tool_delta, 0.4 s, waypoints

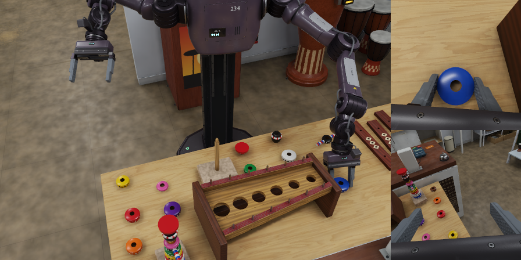R -363 684 943, -9 50 -86, -99 5 13, 110. L 461 1069 790, 5 88 -48, -100 0 -9, 56. Base. Camera 1085, -3 70 71, 100 5 0

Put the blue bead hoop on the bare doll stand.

R500500500500500500500 L561517376496501508489 B500500500
